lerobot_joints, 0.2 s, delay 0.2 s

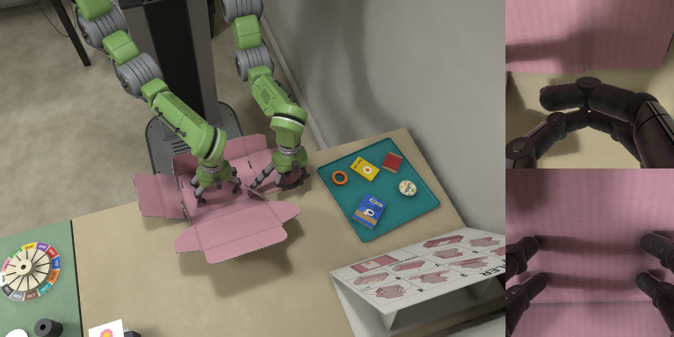R joints -23 10 47 45 135 127 66, 539 -4 797, 1 0 -100, -3 100 0, 80, tips 18 -48 146, 18 48 147, -18 48 146, -18 -47 147. L joints -1 17 17 81 129 133 42, 589 202 820, 18 4 -98, -3 100 3, 65, tips 18 -22 112, 18 -103 129, -18 -6 139, -18 5 139. Torso joints 661. Base. Camera 1039 -62 1826, -46 15 -88, 30 95 1
{"right_j1.pos": -23.0, "right_j2.pos": 10.1, "right_j3.pos": 46.8, "right_j4.pos": 45.0, "right_j5.pos": 135.0, "right_j6.pos": 126.7, "right_j7.pos": 66.4, "right_grip.pos": 64, "right_thumb_x.pos": 18.4, "right_thumb_y.pos": -48.0, "right_thumb_z.pos": 146.4, "right_index_x.pos": 18.4, "right_index_y.pos": 48.1, "right_index_z.pos": 146.6, "right_middle_x.pos": -18.4, "right_middle_y.pos": 48.0, "right_middle_z.pos": 146.4, "right_ring_x.pos": -18.4, "right_ring_y.pos": -47.2, "right_ring_z.pos": 146.6, "left_j1.pos": -0.5, "left_j2.pos": 16.9, "left_j3.pos": 17.3, "left_j4.pos": 81.3, "left_j5.pos": 128.6, "left_j6.pos": 133.4, "left_j7.pos": 42.1, "left_grip.pos": 51, "left_thumb_x.pos": 18.4, "left_thumb_y.pos": -22.2, "left_thumb_z.pos": 111.9, "left_index_x.pos": 18.4, "left_index_y.pos": -103.0, "left_index_z.pos": 128.9, "left_middle_x.pos": -18.4, "left_middle_y.pos": -5.7, "left_middle_z.pos": 139.4, "left_ring_x.pos": -18.4, "left_ring_y.pos": 5.2, "left_ring_z.pos": 138.5, "t1.pos": 661.5, "forward.pos": 0.0, "left.pos": 0.0, "turn_left.pos": 0.0}

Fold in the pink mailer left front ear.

{"right_j1.pos": -22.7, "right_j2.pos": 10.5, "right_j3.pos": 45.2, "right_j4.pos": 44.8, "right_j5.pos": 136.2, "right_j6.pos": 125.2, "right_j7.pos": 67.2, "right_grip.pos": 70, "right_thumb_x.pos": 18.4, "right_thumb_y.pos": -47.9, "right_thumb_z.pos": 146.5, "right_index_x.pos": 18.4, "right_index_y.pos": 55.5, "right_index_z.pos": 147.0, "right_middle_x.pos": -18.4, "right_middle_y.pos": 47.6, "right_middle_z.pos": 146.4, "right_ring_x.pos": -18.4, "right_ring_y.pos": -46.6, "right_ring_z.pos": 147.8, "left_j1.pos": 9.6, "left_j2.pos": 16.5, "left_j3.pos": 20.8, "left_j4.pos": 78.3, "left_j5.pos": 125.8, "left_j6.pos": 139.9, "left_j7.pos": 28.0, "left_grip.pos": 51, "left_thumb_x.pos": 18.4, "left_thumb_y.pos": -22.2, "left_thumb_z.pos": 111.5, "left_index_x.pos": 18.4, "left_index_y.pos": -104.2, "left_index_z.pos": 127.5, "left_middle_x.pos": -18.4, "left_middle_y.pos": 4.5, "left_middle_z.pos": 134.7, "left_ring_x.pos": -18.4, "left_ring_y.pos": -6.5, "left_ring_z.pos": 131.7, "t1.pos": 660.7, "forward.pos": 0.0, "left.pos": 0.1, "turn_left.pos": 0.0}
